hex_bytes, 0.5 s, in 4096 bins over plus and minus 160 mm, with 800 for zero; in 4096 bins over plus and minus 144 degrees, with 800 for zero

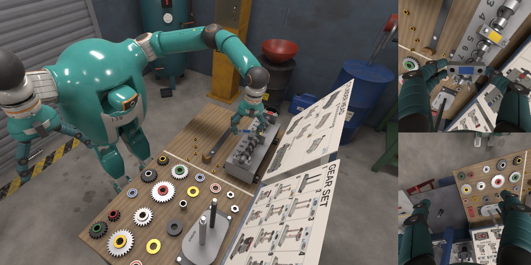R -336 424 347, 0 100 0, 69 0 73, 126, tips 0 -75 146, 12 74 147, -12 74 147. L 190 611 643, -1 100 0, 99 1 -10, 68, tips 0 46 145, 12 -39 147, -12 -39 147. Base. Camera 1629, 1 70 72, 100 -1 0

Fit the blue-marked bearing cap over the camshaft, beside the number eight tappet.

80080080080080080000080080080080080080080080080044A7F189C8047FF951950800800800800800800800800800800800800
